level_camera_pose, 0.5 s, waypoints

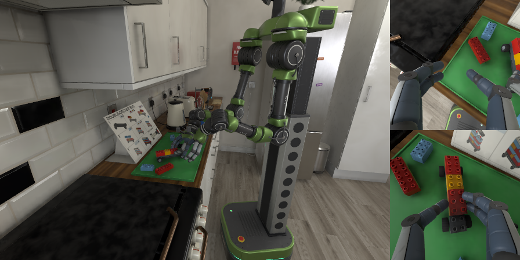R -116 491 978, -66 75 -4, -29 -21 93, 27, tips 0 -20 142, 12 21 145, -12 26 147. L -41 437 810, -56 78 -26, -32 9 94, 42, tips 0 31 145, 12 -29 147, -12 -29 147. Base. Camera 1460, 0 35 94, 100 0 0
R471623494434575496471479593027t500500500i500500500m500500500 L490609452444578474468509594042t500500500i500500500m500500500 B500500500

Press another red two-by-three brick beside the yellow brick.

R476616497435576491464480591045t500489503i500510501m500503499 L489610454443578476471509595044
